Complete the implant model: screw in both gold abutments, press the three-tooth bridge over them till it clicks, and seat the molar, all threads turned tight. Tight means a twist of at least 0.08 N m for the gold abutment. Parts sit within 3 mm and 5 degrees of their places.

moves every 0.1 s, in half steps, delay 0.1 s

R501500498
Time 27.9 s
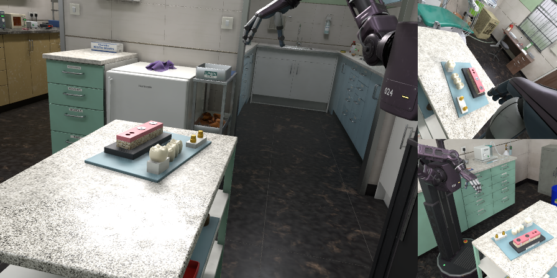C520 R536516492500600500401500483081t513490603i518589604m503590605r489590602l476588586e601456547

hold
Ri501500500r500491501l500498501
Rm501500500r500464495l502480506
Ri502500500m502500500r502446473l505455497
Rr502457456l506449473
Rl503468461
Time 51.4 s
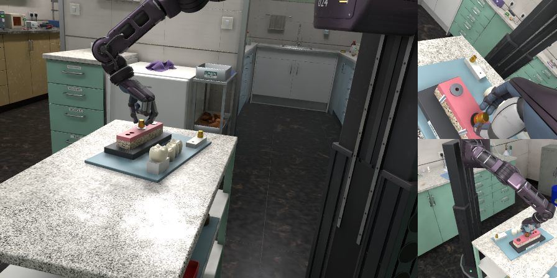C520 R457573474498600499600502502019t513524604i520555605m505555605r492533555l482533550e484488484

R503498500500400500500
R503498500500418500500
R502498497500452500500
R502498497502480501500
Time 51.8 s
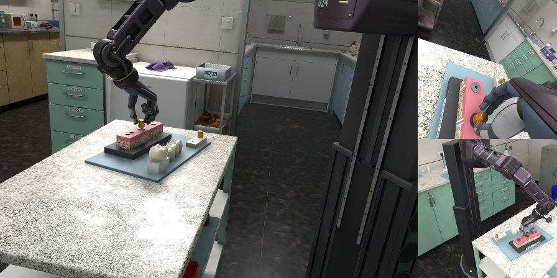C520 R457573474499600498577502564019t513524604i520555605m505555605r492533555l482533550e481481478

hold
hold
R503500500500502500500
hold
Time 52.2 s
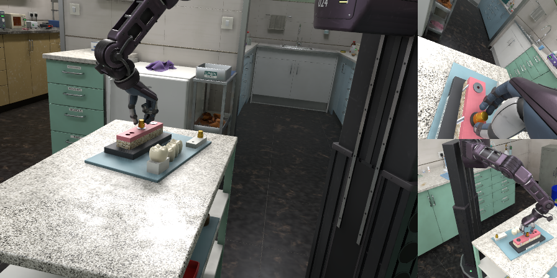C520 R457573474498600498576502565019t513524604i520555605m505555605r492533555l482533550e481481478

hold
R503498500500482500500t500505500i500495500m500495500
R504498501500464500500
R506498499500462500500t500505500i500495500m500495500e500490507
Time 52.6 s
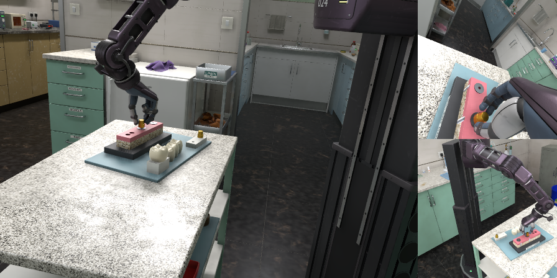C520 R457573474499600498570502571014t513526604i520552605m505553605r492533555l482533550e481481478

R504498498500470500500t499500500i500495500m500495500
R503498500500480500500i500495500m500495500
R501498498500486500500i500500499m500495500
R501500498500492500500t500506499i499498499m500499499
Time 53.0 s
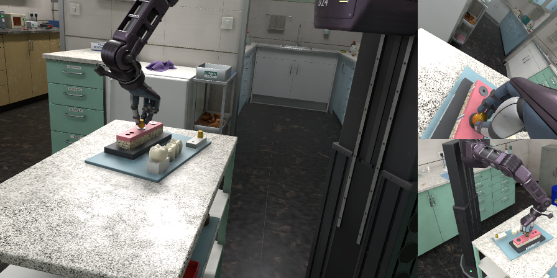C520 R457573474499600498555502584010t512525605i520548606m505548606r492533555l482533550e481479479

R500500497500500500500t501513497i499495498m500497498r500501498l500500499
R501500498502530501500t502517494i499492497m499494496r500500497l500500498
R501500498502564501500t502514496i499493498
R503500500500594500500t502513495r500500498l501500498
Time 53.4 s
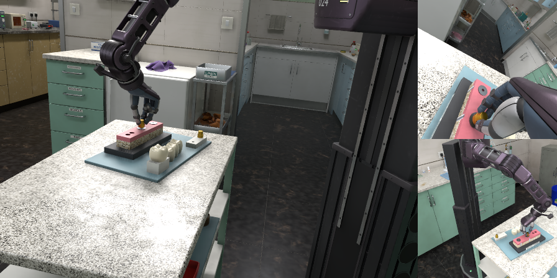C520 R457573474499600499570502572007t512528604i521548605m505549605r492534553l482533548e481481479

R503500500500610500500t503514495i498493497m500492496r500500498l501500498
R503500500500618500500i498492497r500500498e511530516
R503500500499620502500t504515495r500500498l500500498
R503500500500622503500i498493498r500500498l500500498
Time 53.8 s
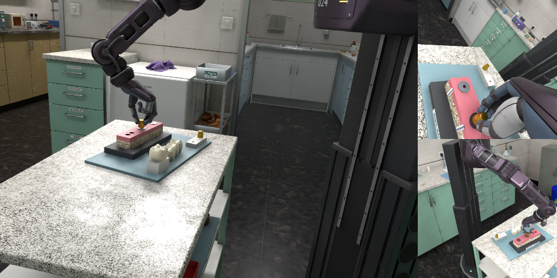C520 R457573474498600500600502500007t511528604i520547605m505549605r492534551l483533546e483487483

R503500500500622500500
R503500500500620500500r499501498l500501498
R504500501500620500500e536488599
R503500500502620501500
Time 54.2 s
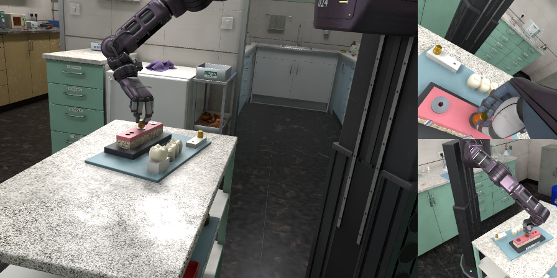C520 R457573474499600501565502424007t511528604i520547606m505549605r492534548l482534544e488486499

R503500500500620500500
R504500501500620500500t505515495r500501499l500501499
R504500501500620500500
R504500498502620501500
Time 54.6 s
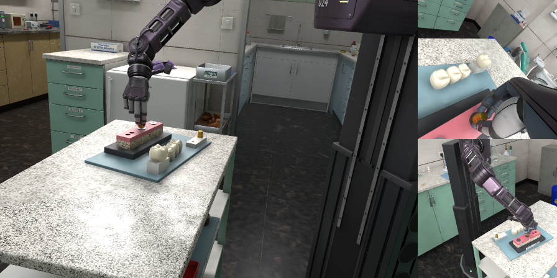C520 R456573474501600502486502401008t512528604i520548606m505549605r492535547l482535543e497480515

R504500498499620502500
R504498498499622502500e498472503
R502498497499620502500e502492504
R502500497501620498500e511528506
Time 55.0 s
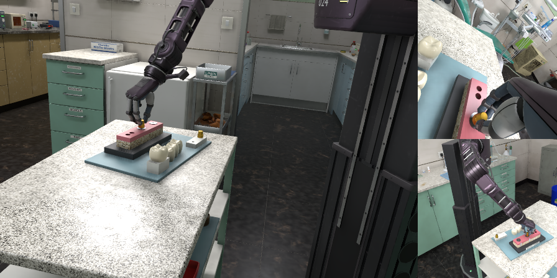C520 R456573474501600500423501437008t512528604i520548606m505548605r492535547l482535543e499475518

R504500498501620498500e515552504
R506500499501620498500
R505500496501618498500
R505502496501620498500e465532444
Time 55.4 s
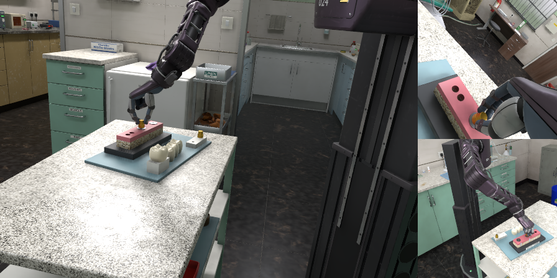C520 R457573474502600499403502526008t513528605i520548606m505548605r492535547l482535543e499485516

R504502495500620500500e457524430
R504502495500620500500e450506420
R504502495501616498500e449488414
R504500495501604498500e454478418
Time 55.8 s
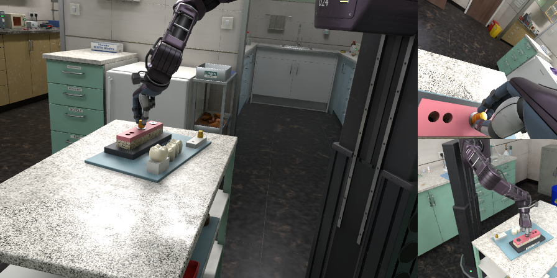C520 R457574474501600498456503590008t514527605i520548606m505548604r492535547l482535543e489486501

R501500496500588500500e468484436
R501500496500552500500
R501500496500522500500
hold
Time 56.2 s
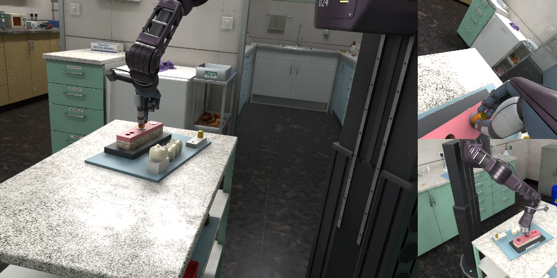C520 R457573474500600498496502600008t513528605i520548606m505548605r492535547l482535543e485484493

hold
Rt502512497i499494498m500495498r500501500e496492495
R501498496500492500500t501504499i500498499m500498499
R501500496500466500500t500499500i500501500m500501500r500499500
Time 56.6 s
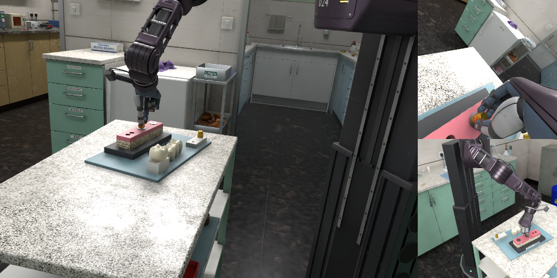C520 R457573474500600498496502600008t513528605i520548606m505548605r492536547l482535543e485484492

R500500497500436500500t500497500i499503500m500503500r500499500e502482517
R501500498500410500500t500495500i500505500m500505500
R503500500500394500500t500495500i499507499m500506500r500500503l500500502e522492557
R504500498500388500500t500498500i500504500r500499503l500499503e540508580
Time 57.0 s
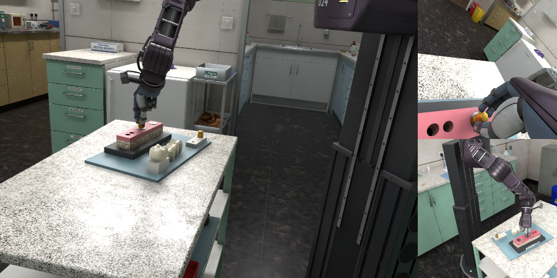C520 R457574474502600498450503587016t513524605i520552606m505552605r492535547l482535543e485480495

R504500498499386502500i500502500r500499506l500498505e557516595
R503498500499386502500l500499503e565516593
R501496498500386503500t499501500l500500503
R500496500500386503500r500500502
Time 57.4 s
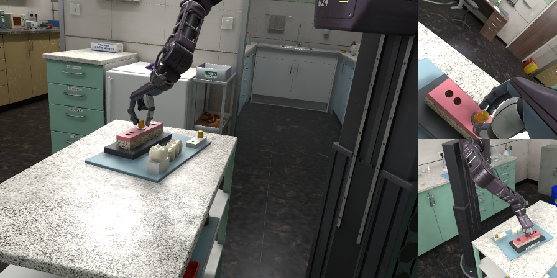C520 R457574474503600500401502515020t513523605i520556606m505556605r492534554l482533548e498482515

R501498498499386502500e524472535
R501500498500386500500l501500501
R501498498500386500500r500500501l501499501
R500498500498386499500l500500501
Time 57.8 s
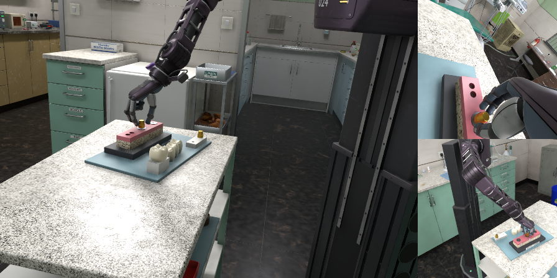C520 R457574474501600502415502448020t512523605i520556606m505556605r492534555l482533549e500478520

R501498498498386499500l500500501e478498476
R501498496500386500500e480518473
R504498498501386498500e484538471
R504500501501388498500
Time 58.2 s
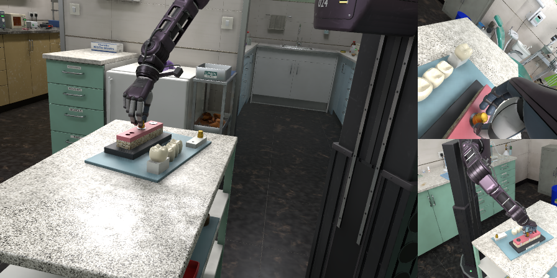C520 R456574474499600502479502402020t512523605i520556606m505556605r492534556l482533550e497477516

R506500502501388498500
R504498498501388498500
R504498495501386498500
R504498495501386498500
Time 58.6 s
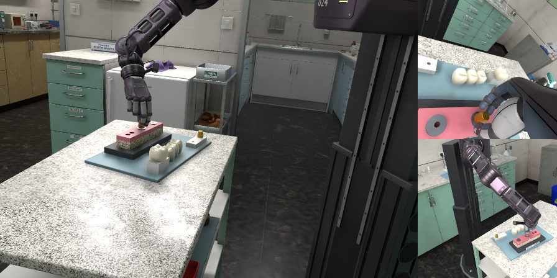C520 R457574475498600502555503417020t512523605i520556606m505556605r492534556l482533550e491485505

R504498495500386500500
R504498495500388500500e474506418
R502498497501386498500e477490420
R502498497501386498500
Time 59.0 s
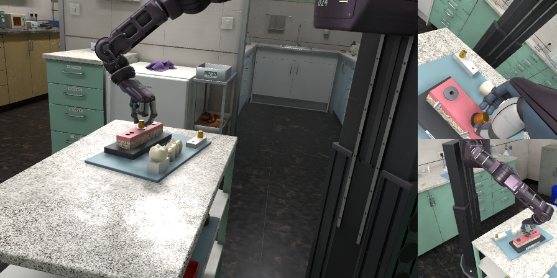C520 R457574474498600500600502492020t512523605i520556606m505556605r492534556l482533550e484488484

R502498497500388500500
R503498500500400500500
R503498500502418501500
R504498498502450501500
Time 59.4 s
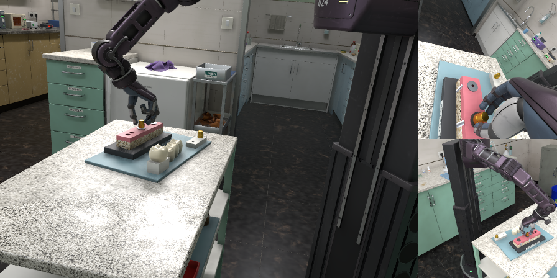C520 R457574474499600498585502553020t512523605i520556606m505556605r492534556l482533550e482484479

hold
R501498498500498500500
hold
hold
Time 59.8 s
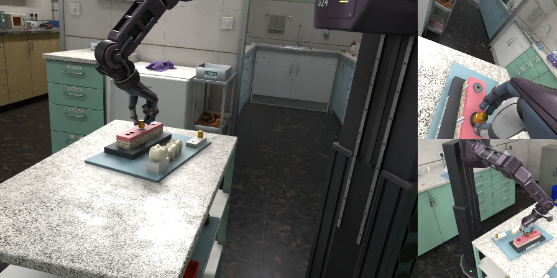C520 R457574474499600498576502565020t512523605i520556606m505556605r492534556l482533550e481481478

R504498498500482500500t500506500i500494500m500496501
R504498498500464500500
R503498500500462500500t500506500i500494500m500495500e500494510
R503500500500472500500t500501500i500493500m500494500
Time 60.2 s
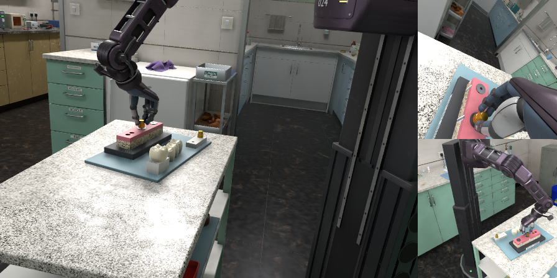C520 R457574474499600498565502576012t512527605i520551606m505552606r492534556l482533550e481480478

R503500500500480500500i500498499m500494499
R503500500500486500500m500496500
R502498497500490500500t501510497i499496498m500498498l500500499
R502498497500500500500t501516495i498493498m500497497r500500498l500500498
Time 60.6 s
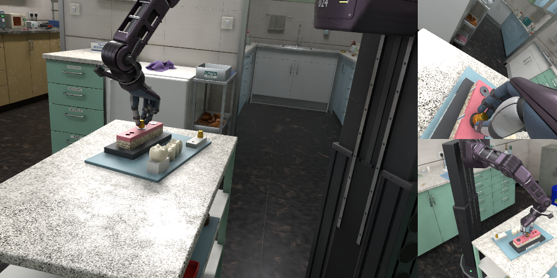C520 R457574474500600498553502585009t513527605i520548605m505549606r492534556l482533550e481479479

R501500498502530501500t501516495m500496497
R503498500502564501500t501513496r500500497l501500498
R503498500499594502500t502513496i499493498m499493497l501501498
R506500499499612502500t503515496i499492498m499492497r500500498e509534512
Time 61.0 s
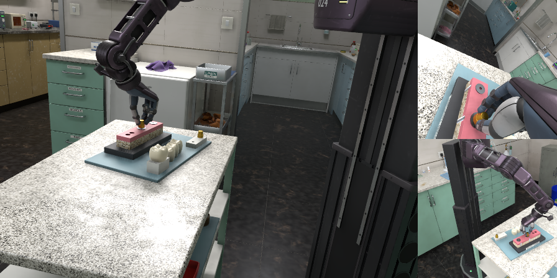C520 R457574474499600499576502566008t511529605i520548606m506550605r492534553l482533548e481482479

R506500499500618500500t503516494i498492497m499492496r500500498l500500498e509526512
R504500498500618500500t504518494r500500498l500500498
R503500500500620500500r500500498
R503500500500618500500m500493497r500500498l500500498
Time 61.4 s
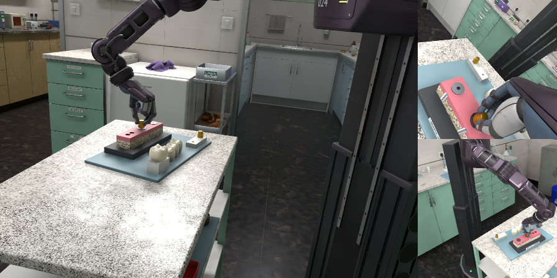C520 R457574474498600500599502488007t511528605i520547606m504549605r492534551l482534545e483487483

R503500500500618500500
R504500498500618500500e539486599
R503500500500620503500t504517494i498492497r500501499l500501499
R503500500500620503500
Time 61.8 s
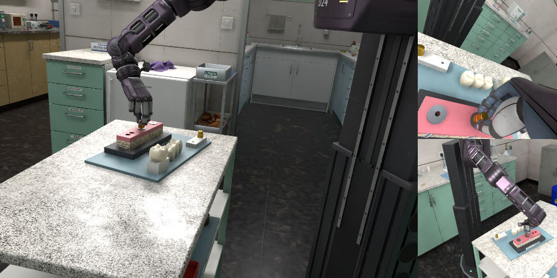C520 R457574474499600502548502412007t511529605i520548606m504549605r492534549l482534544e491485504

R503500500500620500500
R501500498500620500500
R502500497500618500500r499501499
R502500497499620502500
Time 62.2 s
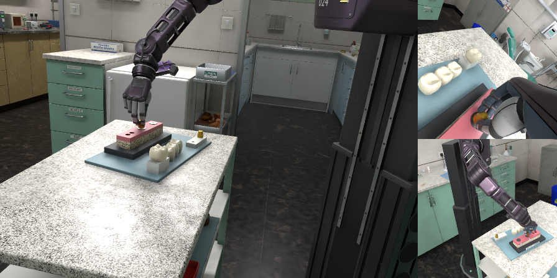C520 R457574474501600502466502406007t512529605i520548606m504549605r492535548l482535543e498479517

R502500497499620502500e498472503
R501498496499618502500e502492504
R501500496501618498500e514528511
R501500498502618497500
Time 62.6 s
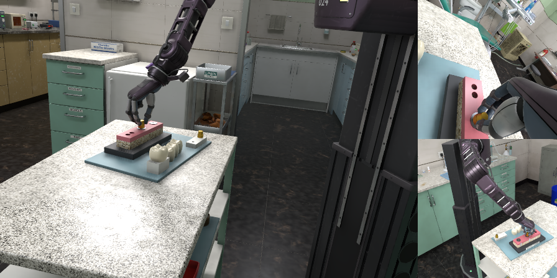C520 R457574474501600500411501455007t512528605i520548605m504549605r491535548l482535543e499476518

R503500500501618498500
R501500498500620500500
R503500500500620500500e466530445
R503500500501620498500
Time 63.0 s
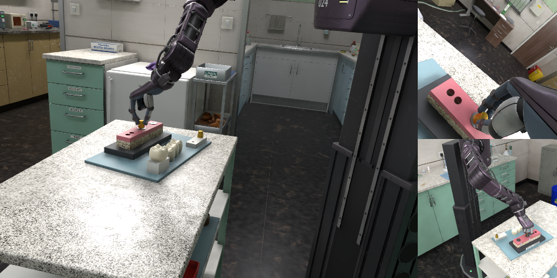C520 R457574474502600498411502546007t512529605i520548606m504549605r491535548l482535543e496485512

R504502498501620498500e454510421
R504502498501616498500e449486414
R503500500502606501500e452478414
R501500498502588501500e469480437
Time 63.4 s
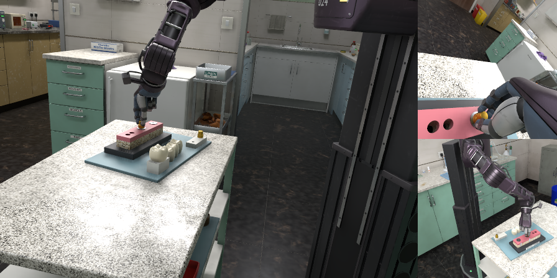C520 R457574474501600498473502596007t513529605i520549606m504549605r491535548l482535543e486484496

R501500498500552500500t501517494i498490497r500501499
hold
R503500500
R503500500500500500500
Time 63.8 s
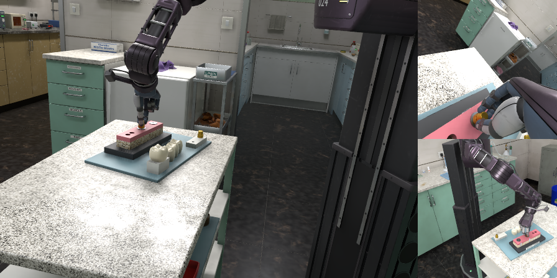C520 R457574474500600498496502600007t512529605i520548606m504549605r491536547l482535543e485484492

hold
Rt501509497i499495498m500496498
R503498500t501500500i500499500m500499500
R503498500500482500500t500498500i500502500m500502500
R503500500500452500500t500496500i500504500m500505500e502486514
R501500498500424500500t500495499i500509499m500507500r500500501l500500501
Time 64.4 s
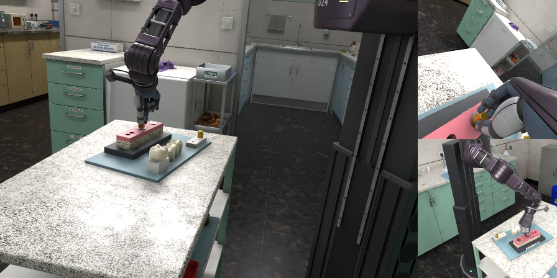C520 R457574474501600498487502599011t512526605i520550606m504550605r491536547l482535543e485482493

R501500498500404500500i499508499m500504500r500497503l500499503
R504500498500392500500t501498500i500504500m501502500r500498505e532500571
R504498498497386500500t501500500i500499500r500499503l501499504e551514593
R503498500499388502500i500498500r500500502l500500503e565518601
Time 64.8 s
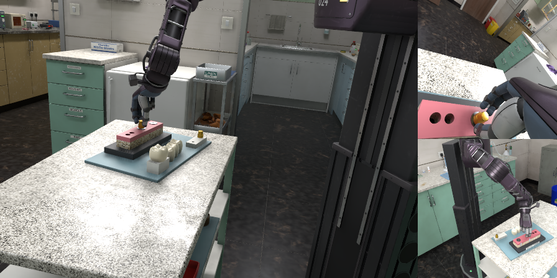C520 R457574474502600499434502575021t512522604i520557605m505555605r491534550l482534545e488481500

R500498500499386502500t500501500r500500502
R500498500499386502500e555494571
R500496497499386502500r500500502l500500501
R501498498499386502500r500500502e522472531
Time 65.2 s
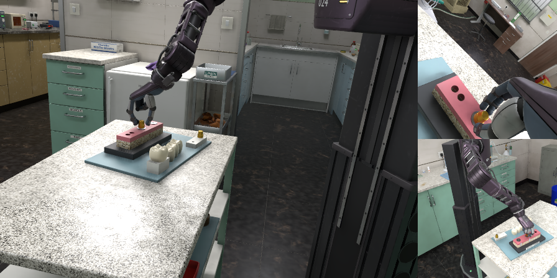C520 R457574474503600501400503495020t513523604i520555605m505555605r491534553l481534548e501481519

R500498500499386502500
R500498500500388500500r500500502
R498498499500388500500r500500501
R498496496498388499500e472500467
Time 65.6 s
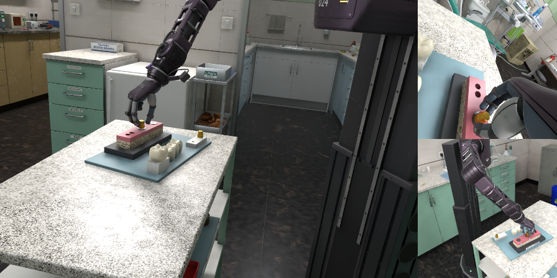C520 R457574474501600502435502424019t513523604i520555605m505555605r491534555l481534549e498476518

R501498496498388499500e482530471
R504500501501388498500e484546468
R505500504501388498500
R504498501501388498500
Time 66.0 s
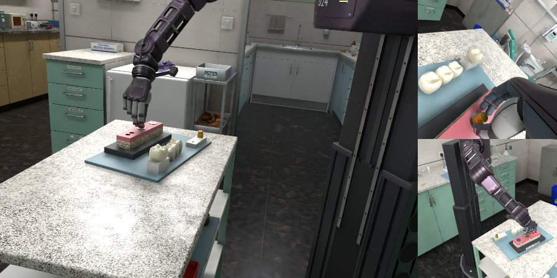C520 R457574474499600502499502400019t513523604i520555605m505555605r491534555l481534549e495480513

R504498495501386498500
R502498494500386500500
R504498495500388500500
R505498496501388498500
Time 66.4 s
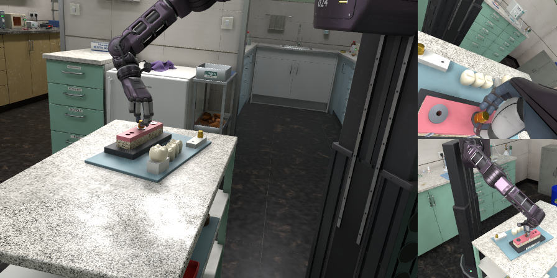C520 R457574474498600501577502437019t513523604i520555605m505555605r491534555l481534549e487488494

R505498496501386498500e475498416
R502498497500388500500
R501498498502386501500
R504498498502394501500e485468466
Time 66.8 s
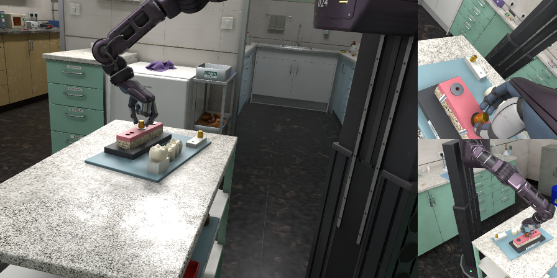C520 R457574474498600499599502512019t513523604i520555605m505555605r491534555l481534549e483486481

R504498498500406500500
R504498498500432500500e495482496
hold
R503498500500492500500
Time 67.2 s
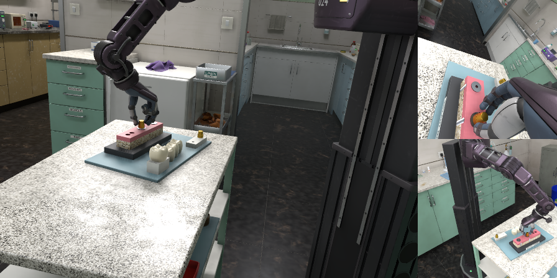C520 R457574474499600498576502565019t513523604i520555605m505555605r491534555l481534549e481482479

hold
R501498498
hold
hold
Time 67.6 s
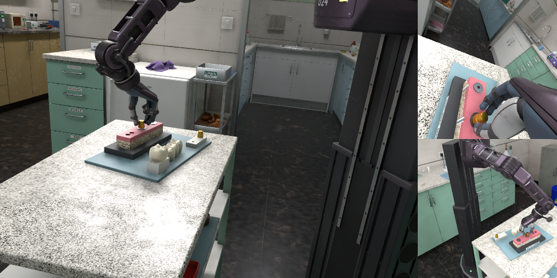C520 R457574474499600498576502565019t513523604i520555605m505555605r491534555l481534549e481482479

R504498498502482501500t500505500i500495500m500495500l501499501
R504498498502464501500
R501498498500462500500t500505500i500494500m500495500
R501498498500472500500t500499500i500494500m500495500
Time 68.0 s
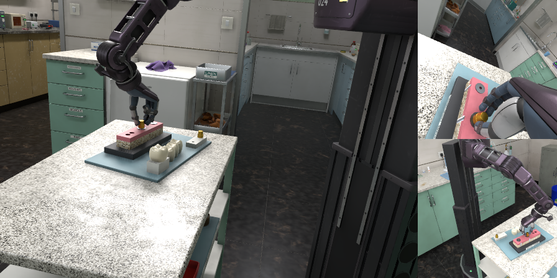C520 R457574474499600498564502577012t513526605i520551606m505551605r492534555l482533550e481480478

R503500500500480500500t500499500i500496500m500495500
R503500500500486500500t500504499i500498499m500499499
R501500498500492500500t501512497i499497498m500498498r500500499l500500499e501504506
R500498497500500500500t501518494i499494497m500496497r500500497l500500498e503508512
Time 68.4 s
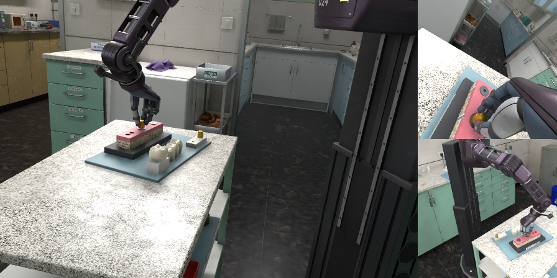C520 R457574474499600498554502584010t513526605i520549606m505549605r492534555l482533550e481479478

R501498498500530500500i498493497m499494497l501500498
R503498500500564500500t501515495i498492497m499492496l501500498
R503498500500594500500t502514495r500500498l501500498
R506500499500612500500r500500498e509530504
